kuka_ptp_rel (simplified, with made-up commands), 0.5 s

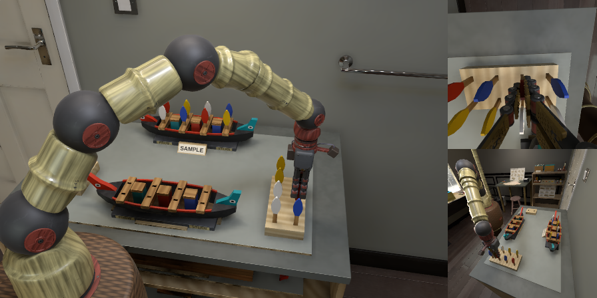R joints 48 39 25 65 0 51 -137, 507 -524 124, -1 1 -100, -100 2 1, 6. Torso joints 318. Base. Camera -439 -461 966, 79 14 -59, 16 -99 -1

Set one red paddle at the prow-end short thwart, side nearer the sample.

PTP_REL {A1 0.04, A2 -0.80, A3 -0.38, A4 0.21, A5 0.00, A6 0.96, A7 -0.04}
GRIP(0.3)
